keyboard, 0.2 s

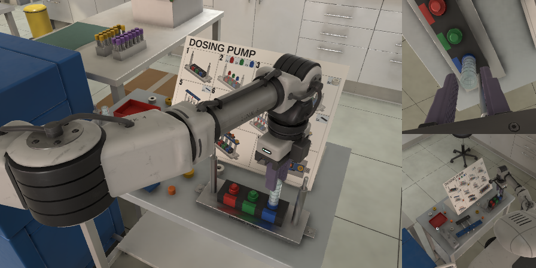R 147 463 456, 0 100 -2, 68 1 73, 29. Base. Camera 579, -1 61 79, 100 1 0

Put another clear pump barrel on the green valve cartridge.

> a8 r22 w20 z7
